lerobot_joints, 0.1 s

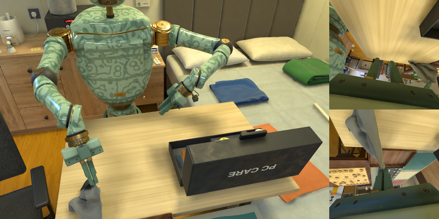R joints 93 11 -74 42 -131 70 -9, 772 -119 177, 54 20 -82, -35 94 0, 2. L joints 84 65 -82 114 -81 68 -78, 432 167 157, -7 -70 -71, 99 -11 1, 29. Torso joints 272. Base. Camera 1301 -11 811, -79 17 -59, 21 98 0
{"right_j1.pos": 92.5, "right_j2.pos": 11.2, "right_j3.pos": -73.6, "right_j4.pos": 41.6, "right_j5.pos": -131.0, "right_j6.pos": 70.0, "right_j7.pos": -9.4, "right_grip.pos": 2, "left_j1.pos": 83.5, "left_j2.pos": 64.9, "left_j3.pos": -82.0, "left_j4.pos": 114.2, "left_j5.pos": -80.8, "left_j6.pos": 68.1, "left_j7.pos": -78.1, "left_grip.pos": 26, "t1.pos": 271.6, "forward.pos": 0.0, "left.pos": 0.0, "turn_left.pos": 0.0}

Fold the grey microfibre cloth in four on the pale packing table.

{"right_j1.pos": 93.2, "right_j2.pos": 11.1, "right_j3.pos": -73.6, "right_j4.pos": 41.3, "right_j5.pos": -130.7, "right_j6.pos": 70.5, "right_j7.pos": -10.0, "right_grip.pos": 5, "left_j1.pos": 83.5, "left_j2.pos": 64.9, "left_j3.pos": -82.0, "left_j4.pos": 114.2, "left_j5.pos": -80.8, "left_j6.pos": 68.1, "left_j7.pos": -78.1, "left_grip.pos": 26, "t1.pos": 271.6, "forward.pos": 0.0, "left.pos": 0.0, "turn_left.pos": 0.0}
